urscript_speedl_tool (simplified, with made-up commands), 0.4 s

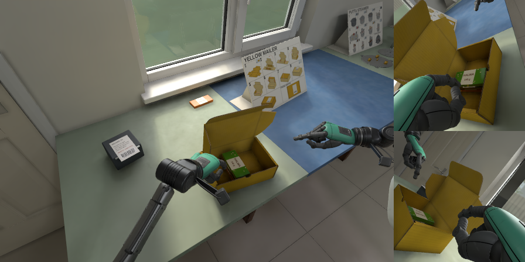R 380 555 480, -62 77 17, -74 -64 20, 0, tips 33 78 94, 29 110 122, 5 41 64, -10 37 59, -22 37 55. L 32 544 336, 7 99 10, -54 12 -83, 0, tips 33 -78 95, 29 -110 122, 5 -40 64, -10 -38 59, -22 -37 54. Base. Camera 679, -1 70 71, 100 2 0

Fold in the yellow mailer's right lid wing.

right: speedl(in_tool([-0.029, -0.018, -0.010, -0.16, 0.03, -0.04]), a=5)
right: rq_move(255)
right: set_thumb([0.000, 0.000, 0.000])
right: set_index([0.000, 0.000, 0.000])
right: set_middle([0.000, 0.000, 0.000])
right: set_ring([0.000, 0.000, 0.000])
right: set_little([0.000, 0.000, 0.000])
left: speedl(in_tool([0.024, -0.021, 0.002, -0.18, -0.02, -0.03]), a=5)
left: rq_move(255)
left: set_thumb([0.000, 0.000, 0.000])
left: set_index([0.000, 0.000, 0.000])
left: set_middle([0.000, 0.000, 0.000])
left: set_ring([0.000, 0.000, 0.000])
left: set_little([0.000, 0.000, 0.000])
set_base([0.000, 0.000, 0.000])
